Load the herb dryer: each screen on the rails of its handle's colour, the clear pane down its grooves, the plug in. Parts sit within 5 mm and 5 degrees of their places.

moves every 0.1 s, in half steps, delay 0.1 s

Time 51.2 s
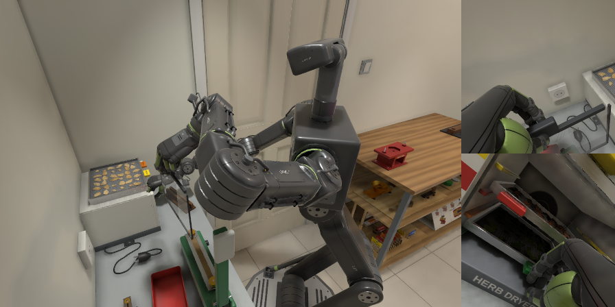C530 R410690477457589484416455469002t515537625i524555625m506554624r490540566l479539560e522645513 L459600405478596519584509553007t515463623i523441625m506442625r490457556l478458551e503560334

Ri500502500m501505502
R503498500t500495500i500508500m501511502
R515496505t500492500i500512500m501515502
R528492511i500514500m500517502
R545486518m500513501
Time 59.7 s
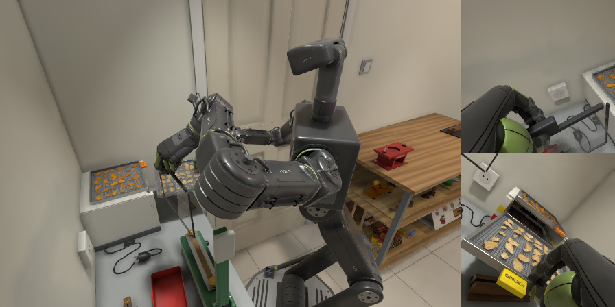C530 R466659492459591489413458475000t514539623i523554625m506554625r489543556l478542551e566649546 L458601406478596519584509553007t516463623i523441625m506442624r490457556l478458551e503560334

R487496497
R485496493499500502500
R484496491499494502500
R484496491499490502500
R485496493499488502500
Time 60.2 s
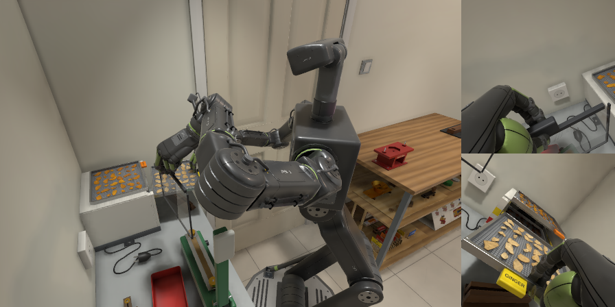C530 R461659491459590487414456473000t514539623i523554625m506554625r489543556l478542551e562650544 L458601405478596519584509553007t516464624i523441625m507442624r490457556l478458551e503560334

R487498494499488502500
R482496493499492502500
R477496491502494501500
R468496491502494501500
R457496492499494502500
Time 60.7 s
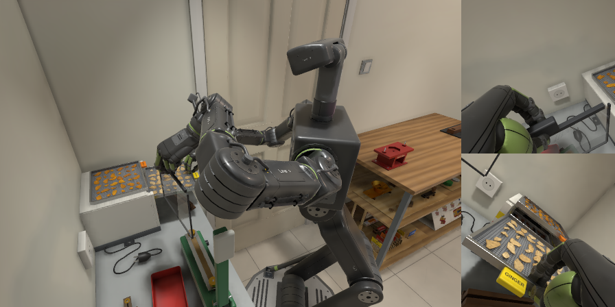C530 R454659489460590484416457467000t515539623i523554625m506554625r489543556l478542551e556648544 L458601406478596519584509553007t516464624i523441625m507442624r490457556l478458551e503560334

R448496490499494502500
R439496488t504541475
R433496483500498503500
R430496477500498503500
R430496474
